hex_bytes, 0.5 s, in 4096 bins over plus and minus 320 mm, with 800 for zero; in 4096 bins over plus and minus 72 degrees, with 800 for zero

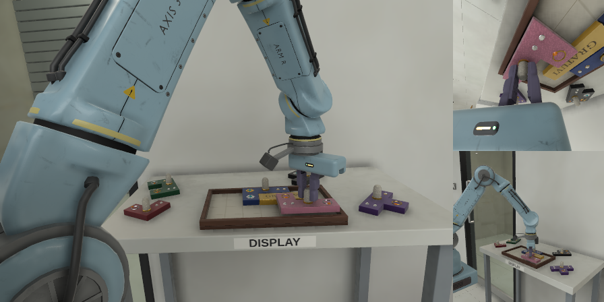R 151 224 531, 0 100 0, -65 0 76, 16. Camera 284, -1 23 97, 100 6 0

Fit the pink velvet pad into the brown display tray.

7FE7FD847800800800EA4
